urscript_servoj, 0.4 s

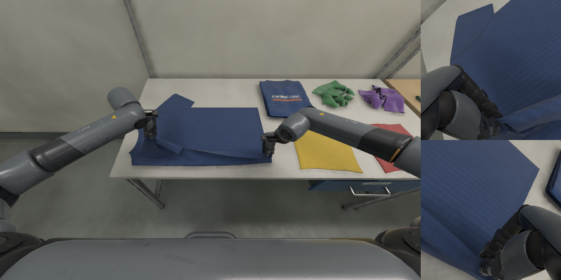R joints 38 72 -59 98 -118 55 -140, 487 -254 889, -32 0 -95, 95 0 -32, 0, tips 16 37 125, 24 52 125, 6 54 126, -13 48 121. L joints 28 62 -42 113 51 -77 50, 529 250 959, -34 0 -94, -94 -1 34, 0, tips 15 -39 124, 24 -50 125, 6 -51 125, -13 -48 121. Torso joints 762. Base. Head 0 55. Camera 122 0 1506, 57 0 -82, 0 -100 0
servoj([0.6573, 1.2547, -1.0267, 1.7182, -2.0529, 0.9686, -2.4426]) # right
rq_move(255) # right
set_thumb([0.016, 0.037, 0.125]) # right
set_index([0.024, 0.052, 0.125]) # right
set_middle([0.006, 0.054, 0.126]) # right
set_ring([-0.013, 0.048, 0.121]) # right
servoj([0.4881, 1.0847, -0.7335, 1.9779, 0.8870, -1.3390, 0.8686]) # left
rq_move(255) # left
set_thumb([0.015, -0.039, 0.124]) # left
set_index([0.024, -0.050, 0.125]) # left
set_middle([0.006, -0.051, 0.125]) # left
set_ring([-0.013, -0.048, 0.121]) # left
set_torso([0.762])
set_base([0.000, 0.000, 0.0000])
set_head([-0.0006, 0.9591])

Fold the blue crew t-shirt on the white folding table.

servoj([0.6948, 1.1688, -1.0428, 1.5770, -1.9818, 1.0215, -2.5411]) # right
set_thumb([0.024, 0.083, 0.098]) # right
set_index([0.022, 0.025, 0.111]) # right
set_middle([0.006, 0.039, 0.117]) # right
servoj([0.6157, 0.9369, -0.8109, 1.7025, 0.9217, -1.3426, 0.7616]) # left
set_thumb([0.023, -0.082, 0.099]) # left
set_index([0.022, -0.024, 0.110]) # left
set_middle([0.006, -0.037, 0.118]) # left
set_ring([-0.012, -0.048, 0.121]) # left
set_torso([0.763])
set_base([0.000, 0.000, 0.0003])
